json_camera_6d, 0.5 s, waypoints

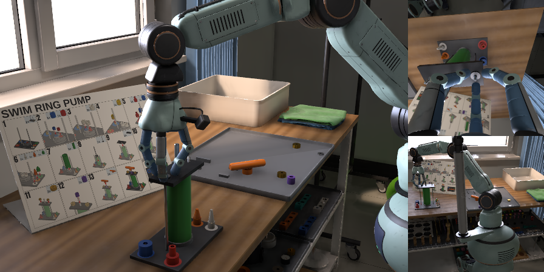R -78 69 950, 0 95 32, -89 14 -44, 25, tips 0 -20 147, 18 10 147, -18 10 147. Base. Camera 565, 0 -95 -32
{"arm": {"position": [-0.078, 0.069, 0.950], "rotation": [0.464, 0.280, -0.841, -0.886, 0.145, -0.441], "gripper": 0.025, "thumb": [0.000, -0.020, 0.147], "index": [0.018, 0.010, 0.147], "middle": [-0.018, 0.010, 0.147]}, "base": [0.000, 0.000, 0.000]}

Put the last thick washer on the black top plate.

{"arm": {"position": [-0.052, 0.025, 0.939], "rotation": [0.464, 0.284, -0.839, -0.886, 0.151, -0.438], "gripper": 0.026, "thumb": [0.000, -0.021, 0.146], "index": [0.018, 0.010, 0.147], "middle": [-0.018, 0.010, 0.147]}, "base": [0.000, 0.000, 0.000]}
